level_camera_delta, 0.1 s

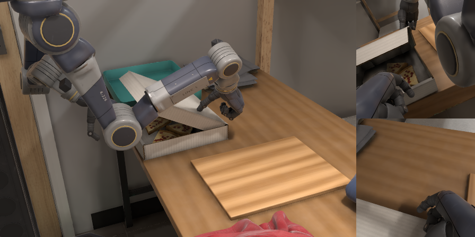R 85 531 1069, -52 78 36, 85 41 34, 59, tips 15 -4 124, 15 97 125, 6 44 74, -10 40 66, -21 39 60. L -211 547 983, 18 95 -24, -92 7 -38, 42, tips 15 -9 117, 15 -86 119, 6 -44 74, -10 -40 66, -21 -39 59. Base. Camera 621, -2 46 89, 100 5 0

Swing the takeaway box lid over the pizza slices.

R497508501500500498500t500500501m500500500r500500500l500500500 L496497497500500500505t500505506i500497505m500500500r500500500l500500500 B500500500
